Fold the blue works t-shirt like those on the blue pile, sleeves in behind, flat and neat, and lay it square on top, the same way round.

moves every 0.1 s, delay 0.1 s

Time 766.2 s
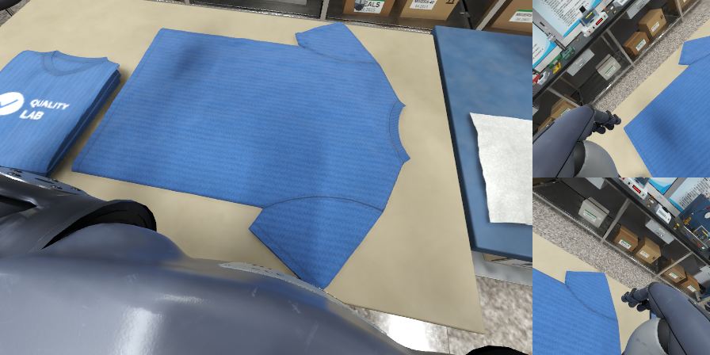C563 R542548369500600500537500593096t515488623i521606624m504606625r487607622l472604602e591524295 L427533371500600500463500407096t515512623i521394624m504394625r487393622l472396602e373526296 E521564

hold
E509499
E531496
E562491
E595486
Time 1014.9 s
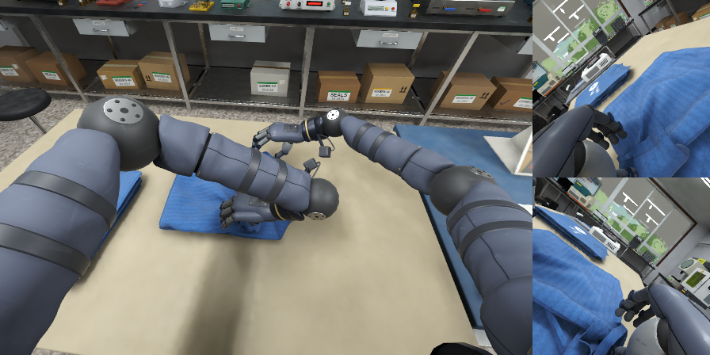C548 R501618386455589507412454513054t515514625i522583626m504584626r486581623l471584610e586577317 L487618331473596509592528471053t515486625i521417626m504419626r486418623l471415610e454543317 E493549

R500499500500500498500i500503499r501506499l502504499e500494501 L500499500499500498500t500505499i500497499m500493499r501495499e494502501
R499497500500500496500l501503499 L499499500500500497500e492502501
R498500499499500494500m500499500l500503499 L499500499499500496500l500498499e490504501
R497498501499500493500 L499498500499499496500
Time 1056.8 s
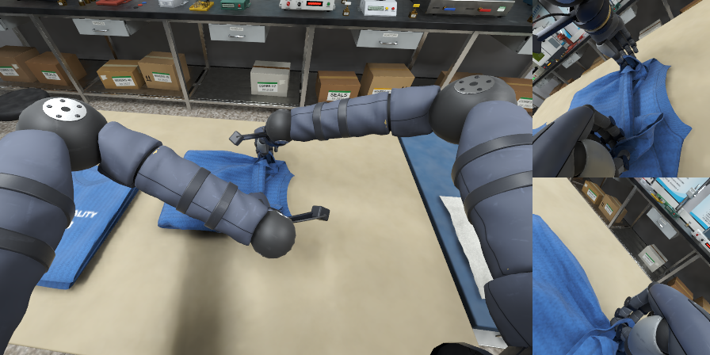C548 R499621387499600505475495597000t516553618i523558626m504554624r488550622l472552610e572543327 L496624332496599514530514406003t516455619i520438623m504436623r488435622l473433609e435544317 E493549

Lt504476487i500518494l500503500
L501500498501500500500t504475486i500519493m501510497r500503500l500503500
L500500498501500501500i500520493r500503500l500503500
L500500498501500501500t504474485m500511497
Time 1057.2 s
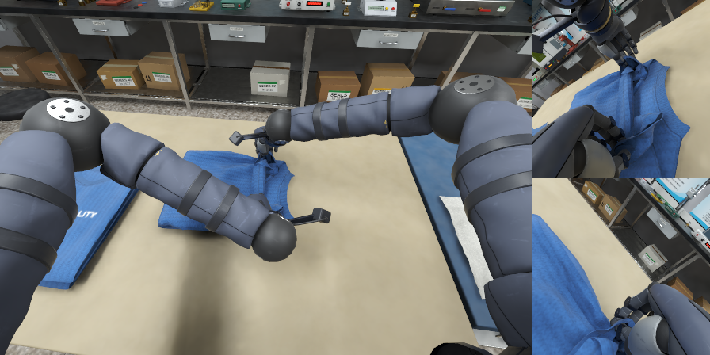C548 R499621387499600505475495597000t516553618i523558626m504554624r488550622l472552610e572543327 L496624331496599515530516406002t516455620i521438624m505437624r488439622l473437609e436544318 E493549

Lr500502500l500502500
L501500498501500500500t503473484i497521492m500511496r500502500l500502500
L501500498502500500500t503472484m500512496r500503500l500502500
L501500498
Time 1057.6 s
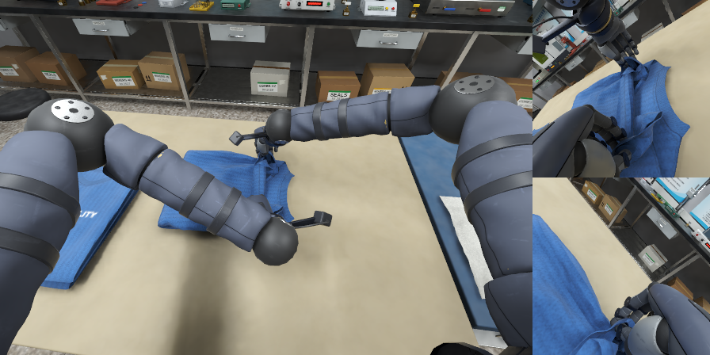C548 R499621387499600505475495597000t516553618i523558626m504554624r488550622l472552610e572543327 L496624331495598517530518406002t517455620i522439625m505438625r488441622l472440609e437545318 E493549

L500500498501500501500t504471483i499522491l500501500
Li500523491m500512495r500502500l500502500
Lt504470482
hold
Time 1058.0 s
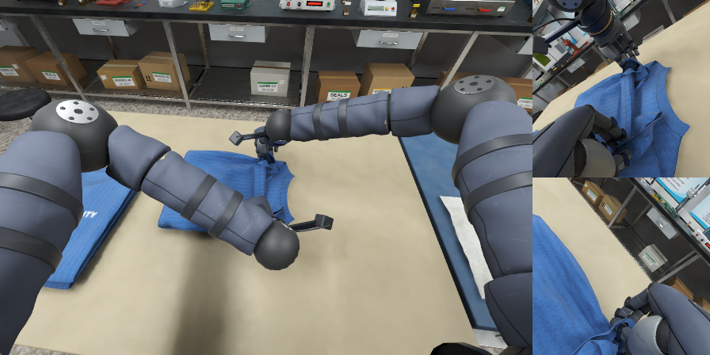C548 R499621387499600505475495597000t516553618i523558626m504554624r488550622l472552610e572543327 L496624330494598518530519406001t518455621i526440625m504438625r488443622l472442609e438545318 E493549

Lm501513495r500502500l500501500
Ll500502500
Li491514493
Lt505473484m501515494r500502499
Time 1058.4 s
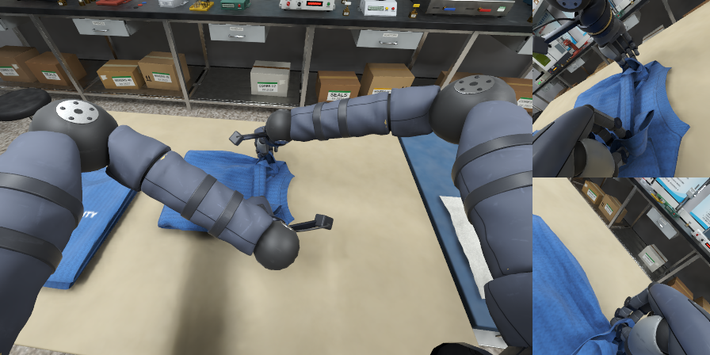C548 R499621387499600505475495597000t516553618i523558626m504554624r488550622l472552610e572543327 L496624330494598518530519406000t516451620i528446624m503438626r487445622l472444609e438545318 E493549

Li493516493
Lt508474484i498519491
Lt509474484i499520491m502517493r500502500l500501500
Lt508473483
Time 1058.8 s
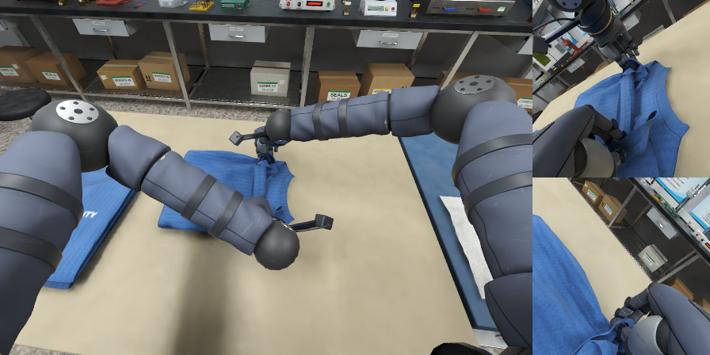C548 R499621387499600505475495597000t516553618i523558626m504554624r488550622l472552610e572543327 L496624330494598518530519406000t512450619i523444625m502437627r487445622l472444609e438545318 E493549

hold
Li498521490
R500499500 L500499500
R501496500501497500500 L500497499
R501492500501495501500 L500494499499501499500
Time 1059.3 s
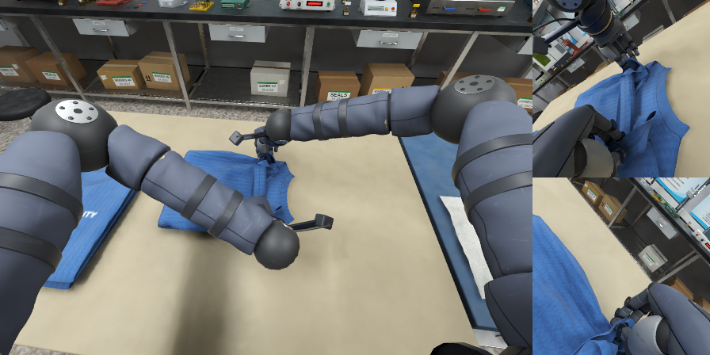C548 R499621387499600505474495596000t516553618i523558626m504554624r488550622l472552610e572543327 L496624330494598518530519406000t511450619i521444625m502437627r487446622l472445609e438545318 E493549

R502490500501493501500 L500492499
R503489501501492501500 L500490499498502500500
R503489501501491501500 L500489499498502500500
R503490501501490501500 L500489498498502499500e494488499
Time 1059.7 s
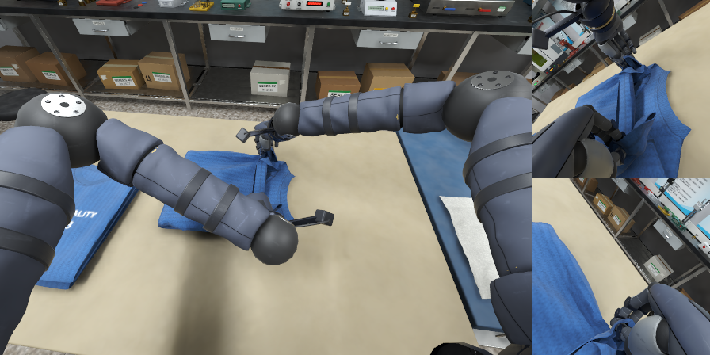C548 R500616388497600507464493593000t516553618i523558626m504554624r488550622l472552610e576541326 L496620330495599516527517405000t511450619i521444625m502437627r487446622l472445609e436543317 E493549

R503492500502489501500 L500491498498502499500
R504493500502489501500 L501491498498502499500
R505495500502489502500 L501492498497504500500
R506495501502489502500 L501493498497505500500
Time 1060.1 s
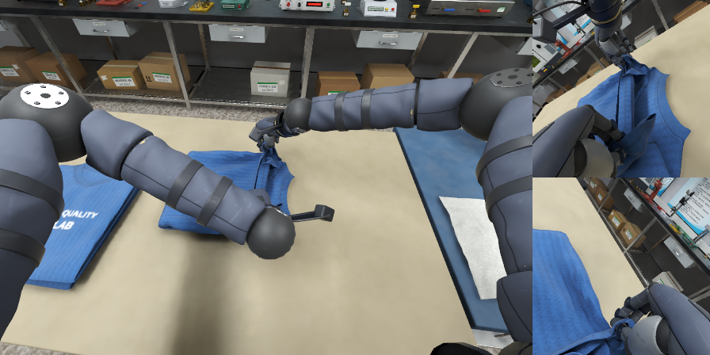C548 R501614388495599509449490585000t516553618i523558626m504554624r488550622l472552610e580539324 L497617329497599513524514404000t511450619i521444625m502437627r487446622l472445609e434539317 E493549

R506496501502488502500 L501494497497505499500
R506496501502488502500 L502494497497506499500
R506497500502490501500 L503495498497506499500
R506498500501490501500 L503496498497505499500
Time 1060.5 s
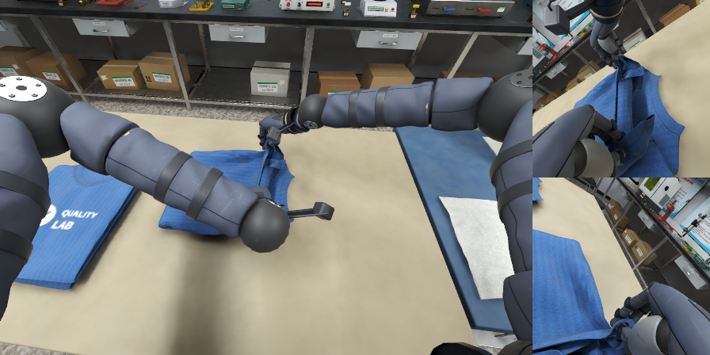C548 R504612388490599511435486575000t516553618i523558626m504554624r488550622l472552610e585539322 L497614328498600509516509402000t511449619i521444625m502436627r487446622l472445609e430537316 E493549

R506499501501491501500 L503497497497504500500
R505499501501492501500e505502498 L503498497497504500500
R504499500501493501500 L503499498497503499500
R503499500501495501500 L501499499498502499500
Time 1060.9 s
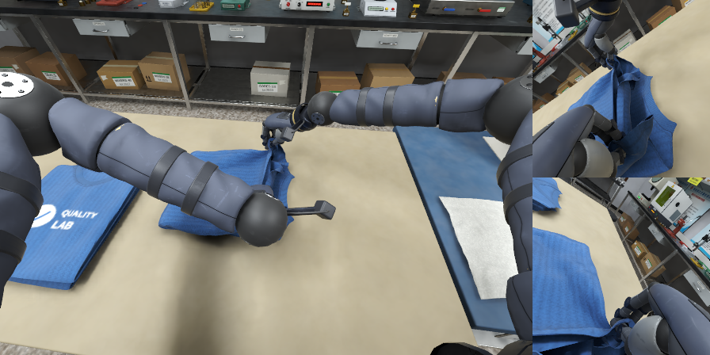C548 R506611388488599511426484565000t516553618i523558626m504554624r488550622l472552610e588539321 L499613327499600505509505401000t511449619i521444625m502436627r487446622l472445609e428535316 E493549

R502500500501497501500
L500500499
hold
L500500499
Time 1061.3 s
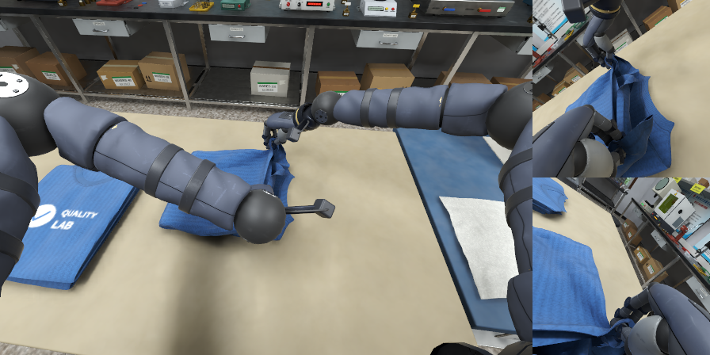C548 R506611388486598511424482562000t516553618i523558626m504554624r488550622l472552610e590541321 L499613327500600504508504400000t511449619i521444625m502436627r487446622l472445609e427535316 E493549

hold
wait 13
R501500500501500501500 L501500499500500502500
R502501500501499502500 L502501499500500503500
R504502500502498504500 L504501499499500504500
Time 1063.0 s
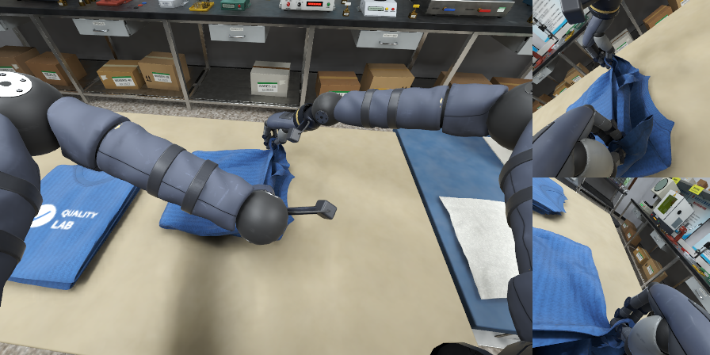C548 R507611388485598512424481562000t516553618i523558626m504554624r488550622l472552610e590541321 L499613326498600504508504400000t511449619i521444625m502436627r487446622l472445609e429535316 E493549

R505503500503498505500 L504501499499500505500
R504503499503497505500 L505501499500500505500
R505502499504497505500 L504502499500499506500
R505502499504497506500 L505502499499500506500
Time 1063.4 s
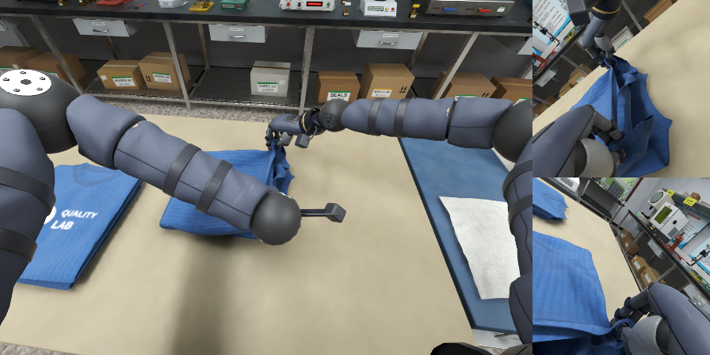C548 R508612388478596515423473558000t516553618i523558626m504554624r488550622l472552610e594546319 L501613326491600503508504400000t511449619i521444625m502436627r487446622l472445609e433535316 E493549

R506503499504497506500 L505502499499500506500
R506504499504497506500 L506502499499499507500
R505503499504497506500 L506503499499499507500e517504501
R505503500504497506500 L505502499499500506500e513509501
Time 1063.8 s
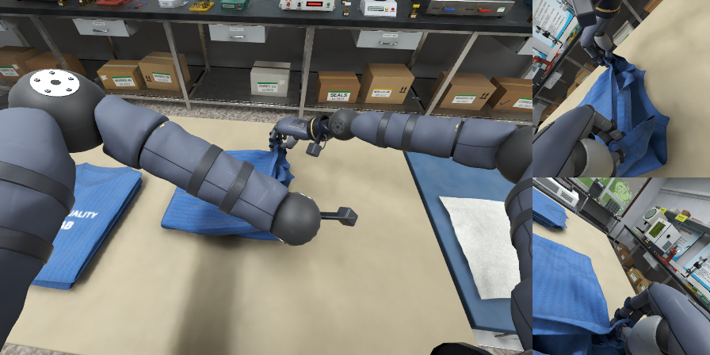C548 R510614388469593520424463553000t516553618i523558626m504554624r488550622l472552610e599554315 L503614326481598502508504400000t511449619i521444625m502436627r487446622l472445609e441535317 E493549

R505503500504497506500l501499500 L504502499499500506500e511510501
R505502500504498506500 L504502499500500505500e511511501
R505502499503498505500t504524485 L504502499500500505500e509510501
R504502500503498504500 L504501499500500504500e506510501
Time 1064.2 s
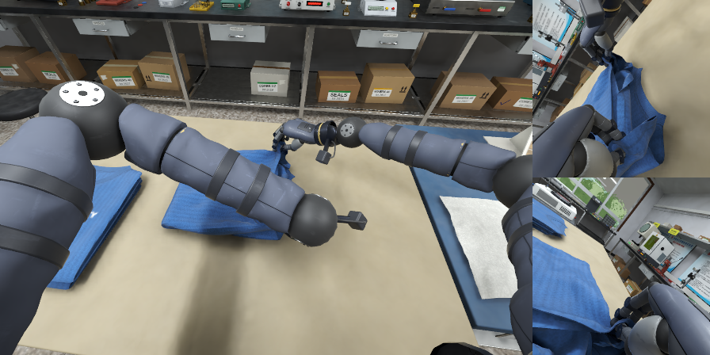C548 R512614388461589524425454548000t516553618i523558626m504554624r488550622l473552610e603565311 L504615326473596502508504400000t511449619i521444625m502436627r487446622l472445609e446539317 E493549

R503502500502499503500 L502501499499500503500e506511500
R501501500501499502500m501490495 L501501499e503506500
Le501502500
R499499500
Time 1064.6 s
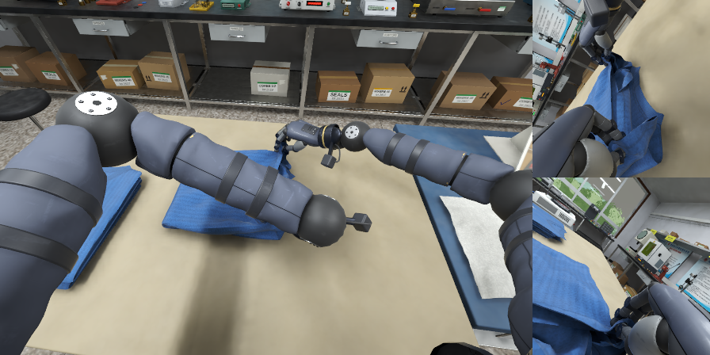C548 R513615388457587526426450545000t516553619i523558626m505555625r488550622l473552610e604571308 L505615325469595501507503400000t511449619i521444625m502436627r487446622l472445609e448542317 E493549

Rt504524484
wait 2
L499500500501498500500
R499501500 L499501500501497500500e498509501
R499502500500499500500 L499502500501496499500e497515501
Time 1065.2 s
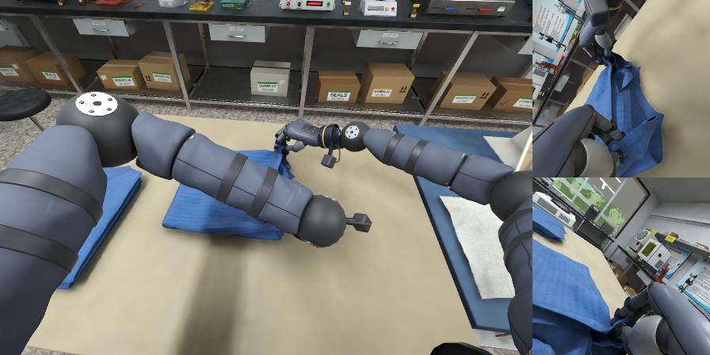C548 R513615388457587526426450545000t516553619i523558626m505555625r488550622l473552610e604571308 L505615325469595501509504400000t511449619i521444625m502436627r487446622l472445609e448542317 E493549

R499503501500498500500 L498503500501494499500
R499504501500498500500 L498504500501493499500e498515500
R499504500500498500500 L499503500501493498500e497516500
R499503500500498500500 L498503500501493498500e496515500
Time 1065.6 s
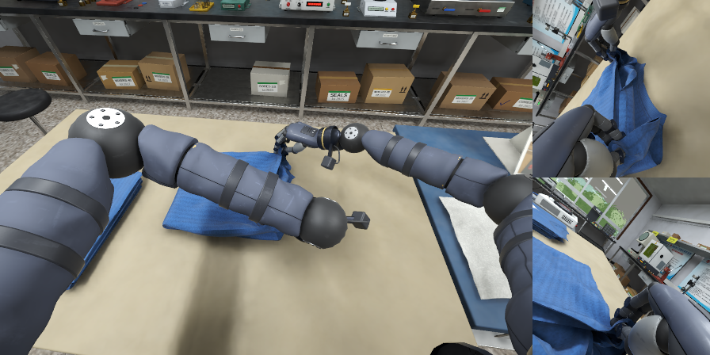C548 R513617388457587525425450544000t516553619i523558626m505555625r488550622l473552610e603574308 L505617326470596500516505401000t511449619i521444625m502436627r487446622l472445609e447549318 E493549

R498503501500498500500 L498503501501492498500e499516499
R498504500500497500500 L498504501501491498500
R498504500 L498504500502491498500m502518492e500517498
R499505500500498500500 L498504500502492498500
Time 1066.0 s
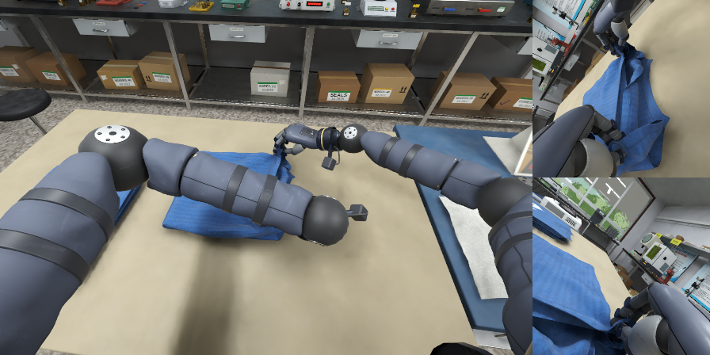C548 R512618388456587524424450541000t516553619i523558626m505555625r488550622l473552610e602576308 L504618326474596498528506404000t511449619i521444625m502436627r487446622l472445609e447555317 E493549

R499504501 L498504500501493498500
R499503501500498500500 L497504500501493498500
R498503500500497500500 L498503500501493498500
R498503500 L498502500501494499500
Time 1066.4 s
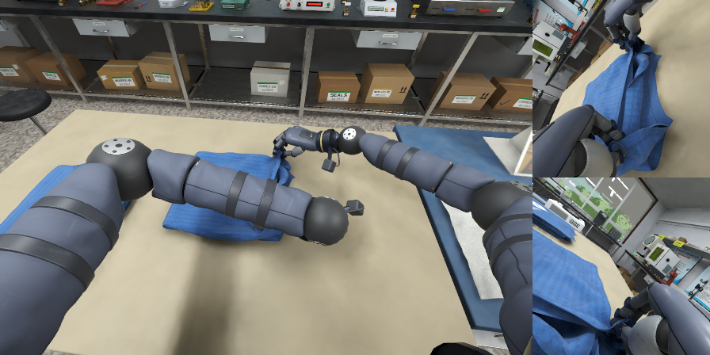C548 R512621388455587522423450539000t516553619i523558626m505555625r488550622l473552610e600578308 L503620326477597497538507408000t510449619i521444625m502436627r487446622l472445609e446560317 E493549

R499502501 L499502500501495499500
R500501501500499500500
L499501499e500497501
L499500499500499500500
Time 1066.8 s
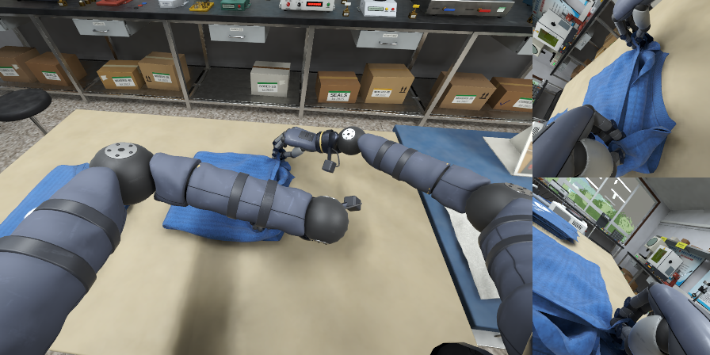C548 R512622388455587521422450538000t516553619i523558626m505555625r488550622l473552610e599579308 L503621326478598497544507410000t510449619i521444625m502436627r487446622l472445609e447562316 E493549

hold
hold
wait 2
R500499500t504522486i496476489m500490495l499501500 Lt509475485i499519491m503517493
Rt502508495i497485494m500497497r500505500l499506500 L500500499t507489494i499510495m502511495r500497500l500496501
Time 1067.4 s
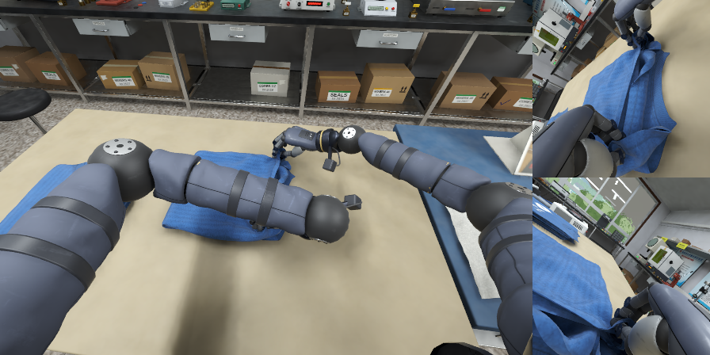C548 R512621388455587521422450537000t516553619i523558626m505555625r488550622l473552610e599579308 L503620326478598497544507411000t510449619i521444625m502436627r487446622l472445609e447560317 E493549

R501499500t500487503i497499498m499505499r500508500l499509500 L501500498t506510503i501498499m502504497r500491500l499493500
R501499500t499476505i498506499m500509500r500513500l500510500 Lt507521506i503493501m501500498r501492499l500490500
R501499499t499473506i498506499m500510501r500511500l501510500 L500500498t507523506i501490502m501501498r500491499l500491500
R501499499t499478504m500507501l500507500 Lt505520503i500491502m500499499l501494500
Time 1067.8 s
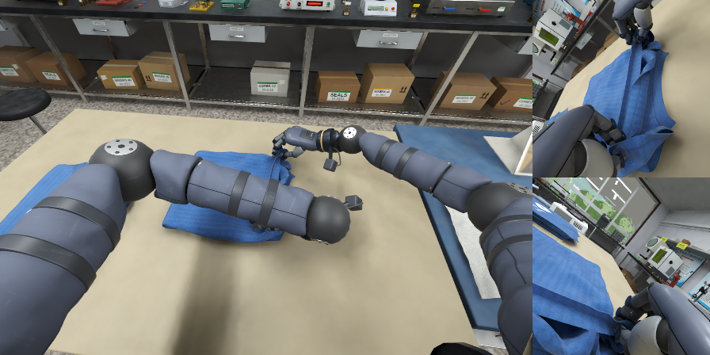C548 R512621388455587521422450537000t516545621i521560625m504559624r488558622l472560609e599579308 L503620326478598497544507411003t512458622i521442624m504436626r487440622l472439609e447560317 E493549

Rt499493501i500502500m500502500l500504500 L500499499t501507500i500496500r500497500
R501500499t500500501l500502500 L501499499t499500500i500500499
R501500499t500503500m500499500 L501499499e503497500
R501499499t500499500i500503500m500503500r500503500l500504500 L501499499t499500500i500498500m500497500r500497500l500497500e502496500
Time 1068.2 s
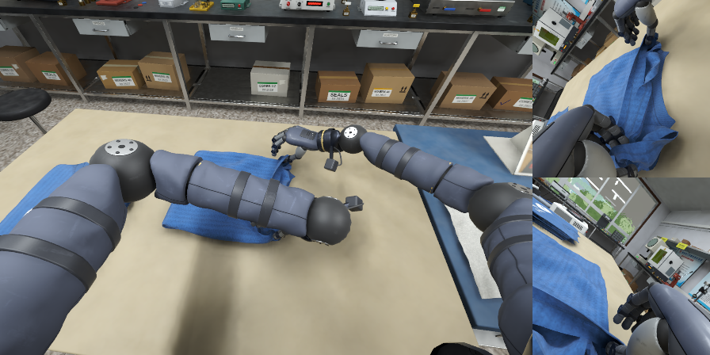C548 R512621388455587521422450537023t515527624i521565625m504565625r488565622l472566609e600579308 L504620325478598497545507411024t516474624i521434625m504436625r488435621l473433609e448560317 E493549

R501496499500500499500l500503500 L500496500e500493501
R502493500500500498500 L500493501500499499500e500493501
R502490500499499498500t500499500 L501490501501498498500e500492501
R501488500499499497500 L501489501501498498500e500491501
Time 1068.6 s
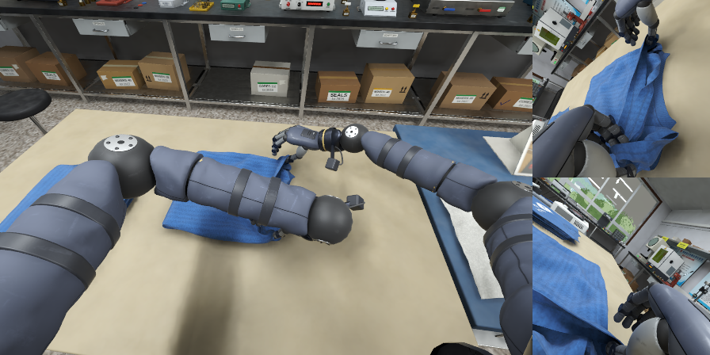C548 R513620387456587521421451537026t515526624i521567625m504567625r488568622l472569609e601577308 L504619325479598497545507411025t515473625i521433625m504433625r488432621l473431609e448558317 E493549

R501490500498498496500 L502490501501497498500e501490501
R501489500498497496500 L502490501501496498500e500490501
R502490500498497495500 L501491502502495497500e503493500
R502490500498496494500 L501492501502494497500e503493500
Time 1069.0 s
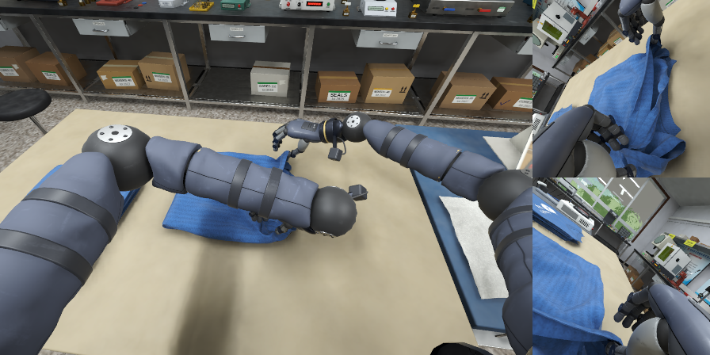C548 R514615387460590518418456536026t515526624i521568625m504568625r488568622l472570609e601572310 L505614326482598498550507413026t515474624i521433625m504433625r488432621l473430609e448554317 E493549

R501492500498496494500 L501492501502493497500e504492500
R501493499498496494500 L501493501502493497500e504493500
R501494499498496494500 L501494501502494498500e504493500
R501494499498497495500 L501496500502495498500e503494500
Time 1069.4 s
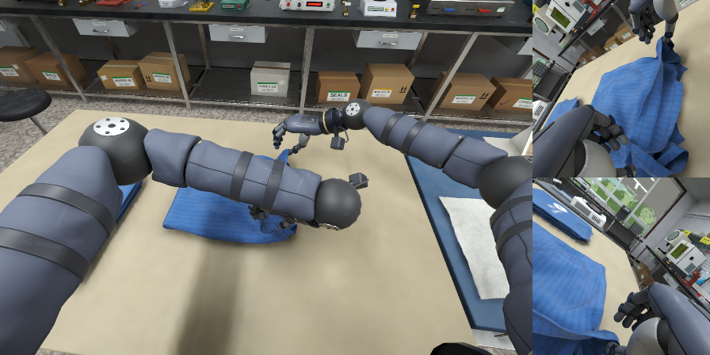C548 R515612387467594513412465532026t515526624i521568625m504568625r488568622l472570609e600567313 L505611326487599499558507419026t515474624i521433625m504433625r488432621l473430609e449551317 E493549

R501495499498497496500 L501497500502495498500e502497500
R501497499499498496500 L501498500501496498500
R500498500499499498500 L500499500
hold
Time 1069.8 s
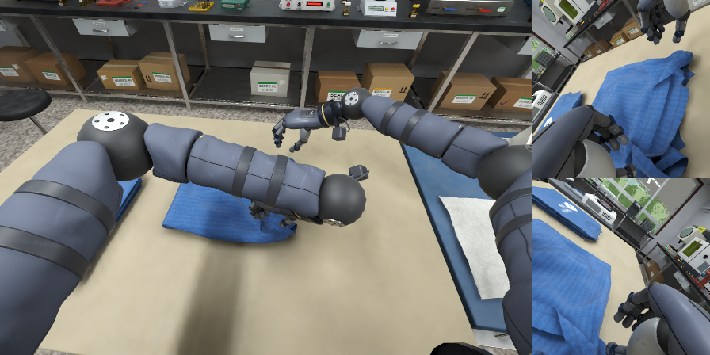C548 R516610387473596509409472529026t515526624i521568625m504568625r488568622l472570609e598563315 L506610327490599501564507424026t515474624i521433625m504433625r488432621l473430609e450549317 E493549

hold
hold
hold
R500501499500499499500t500496500i500504500m500504500r500505500l500505500 L500500500500502500500t500503500i500497500m500497500r500497500l500497500
R501501499t500495500i500505500m500505500 L499500501500505499500
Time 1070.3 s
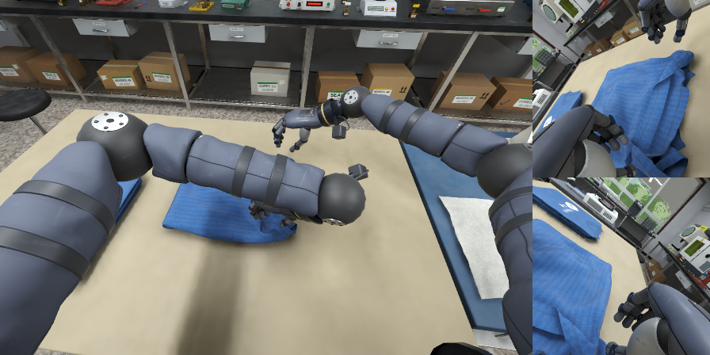C548 R516609386474596508408472529027t515526624i521568625m504568625r488568622l472570609e598563315 L506610327490600501564507424026t515474624i521433625m504433625r488432621l473430609e449549317 E493549

R502501499500499498500i500504500 L498500501500507499500l500497500
R502501499500499498500 L498500500499509499500e490500501
R502501498499498498500e499496501 L498501501499510499500e487507501
R503501498499498497500 L498501501499511498500
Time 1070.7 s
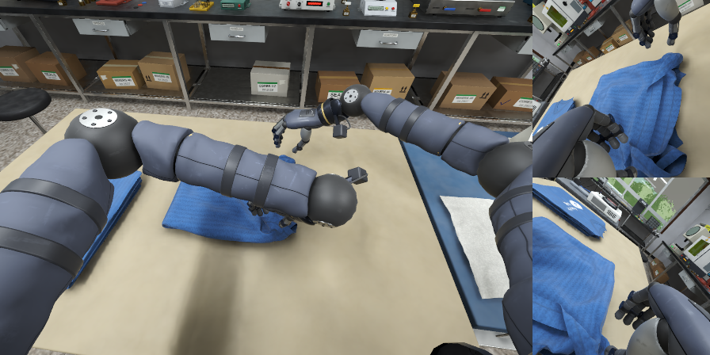C548 R517609386476597507407475527036t515521624i521572625m504573625r488573622l472574609e598562315 L505609327492600501555505417032t515476624i521430625m504430625r488429621l472427609e446548318 E493549

R503501499500498497500 L498501501500512498500
R503503498499498497500 L497501501500512498500e487491500
R504502498499499497500 L497500501499513498500
R504502498499499497500 L497501501499513499500
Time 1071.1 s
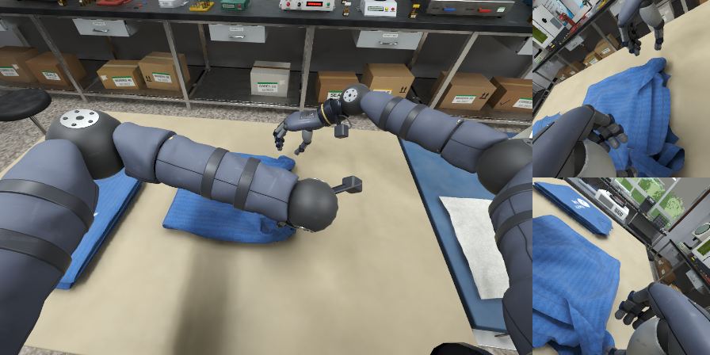C548 R518611385480598505405480525036t515521624i521572625m504573625r488573622l472574609e597562316 L505610328495600502539504408032t515476624i521430625m504430625r488429621l472427609e440549318 E493549

R503502498499498496500 L497501502499513499500
R503502498500498496500 L498500502499512498500
R503501498500498497500 L498500501499512498500
R503501498499498498500 L498501501500511498500
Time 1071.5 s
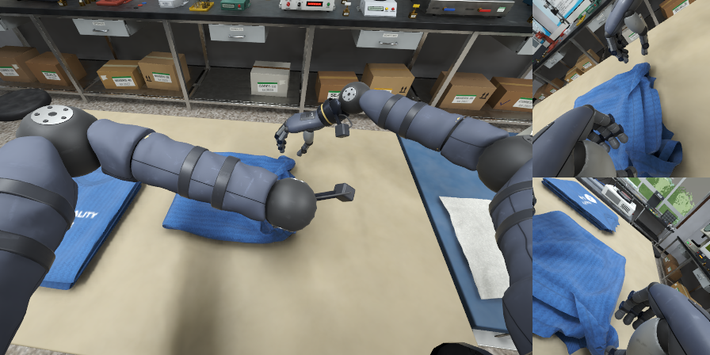C548 R520612384485599504404485523036t515521624i521572625m504573625r488573622l472574609e597560316 L504611328497600501520501402032t515476624i521430625m504430625r488429621l472427609e433547317 E493549

R503501498499498498500 L498501501500510498500
R503502498499499498500 L498501501499509499500
R502501499500499498500 L498500501499508499500
R501501499500499498500 L499500501500506499500
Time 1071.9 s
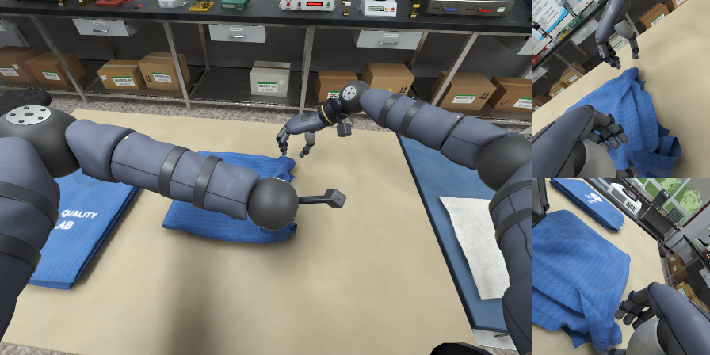C548 R521613383488599502403488521036t515521624i521572625m504573625r488573622l472574609e596560316 L503611329499600500505500400032t515476624i521430625m504430625r488429621l472427609e427546316 E493549

L499500500500503499500
L500500500500501500500
L500500500
R501500500
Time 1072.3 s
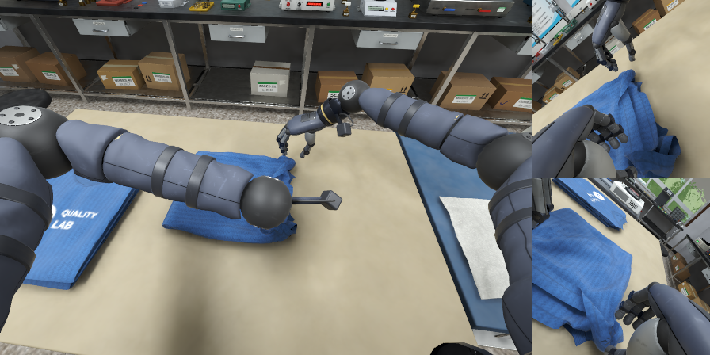C548 R522613383490599502403489520036t515521624i521572625m504573625r488573622l472574609e596560317 L503611329500600500501500400032t515476624i521430625m504430625r488429621l472427609e425546316 E493549

Rt500502500i500498500m500498500r500498500l500499500
R500502501500500499500t500507499i500497500m500499500 L500500500500500498500
R500504502500499498500t500502500i500498500m500498500 L500501501500500496500
R500506502499498497500t501508499i500496500 L500502502500500495500
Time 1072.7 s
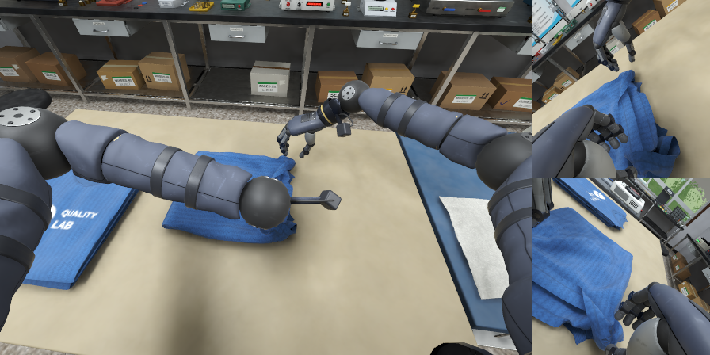C548 R522614384491600502402490520031t515525624i521570625m504571625r488571622l472574609e596560317 L503611329502600500501500400032t515476624i521430625m504430625r488429621l472427609e424546316 E493549

R500508503499498497500t500498500i500501500 L500503503500500494500
R500509502500498497500i500501500 L500505503500500492500
R500510501500499496500 L500507502500500492500
R499510501499499497500 L500508501500500492500
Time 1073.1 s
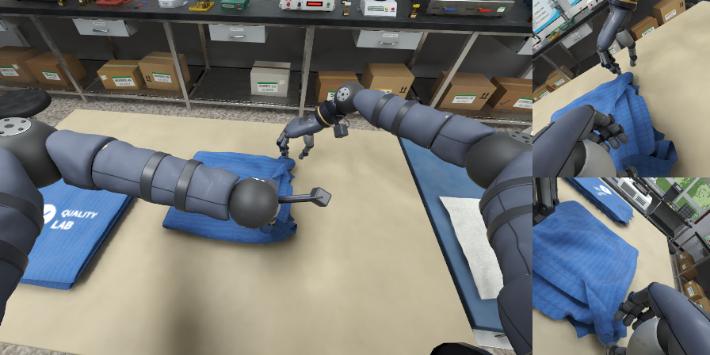C548 R522617384495600501402495517030t515525624i521570625m504571625r488571622l472573609e593560318 L503613330512599500501500400032t515476624i521430625m504430625r488429621l472427609e419550315 E493549

R499510501499500498500 L499508501500500492500
R500510500500500498500 L499509500501500493500
R500508500 L499510499501500495500
R500507499500500499500 L499510499500500496500
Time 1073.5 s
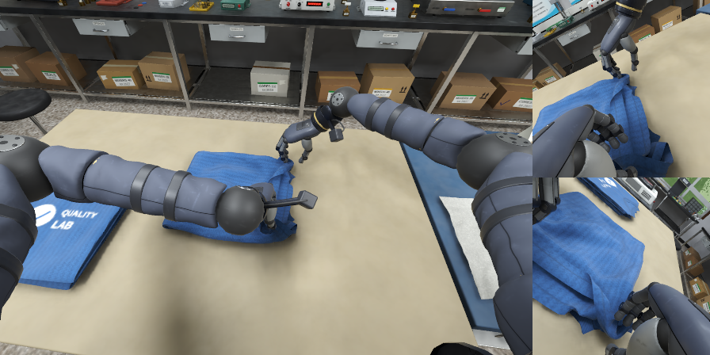C548 R522622385499600500401499517032t515524624i521570625m504571625r488571622l472573609e591562319 L504617330522597500501500400032t515476624i521430625m504430625r488429621l472427609e414555313 E493549

R500506499500500499500t500502500i500498500m500498500r500498500l500497500 L500508500500500497500t500499500r500503500l500503500
R499503500t501508499i500496499r500495500l500494500 L500505500t501493499i500503500m500501500r500506500l500505500
Rt500502500i500497500m500498500r500496500l500497500 Lt500496500m500503500r500503500l500503500
R499500500t500506499i500497499r500495500l500495500 Lt501492498i500504499m500502499r500504500l500503500
